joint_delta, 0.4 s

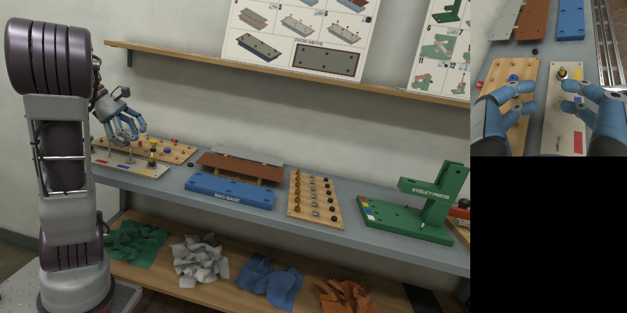R joints -37 -19 124 -40 92 -142, 560 -1 76, 21 -65 -73, -98 -12 -17, 35, tips 18 -25 130, 18 26 130, -18 26 130, -18 -25 131. Torso joints 52. Base. Camera -172 -417 379, 92 14 -36, 21 -97 15

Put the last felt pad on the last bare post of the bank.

R525512466502431867500t500500501i500500500m500500500r500500500 B500500500
